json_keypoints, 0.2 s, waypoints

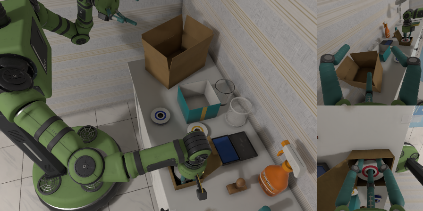R 517 -479 32, 0 0 -100, -87 -50 0, 33. L 464 60 319, 68 -73 -11, -72 -69 12, 102. Camera 346 -724 818, 16 58 -80, 96 -27 0
{"right": {"points": [516.8, -478.3, 151.6, 539.7, -465.3, 31.6, 493.8, -491.7, 31.7]}, "left": {"points": [382.9, 147.4, 332.5, 420.4, 18.3, 326.3, 508.0, 102.0, 312.1]}}

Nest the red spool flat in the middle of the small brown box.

{"right": {"points": [516.7, -478.2, 138.5, 537.8, -466.5, 18.5, 496.1, -490.6, 18.5]}, "left": {"points": [382.6, 147.6, 332.3, 420.1, 18.4, 326.1, 507.7, 102.2, 311.9]}}
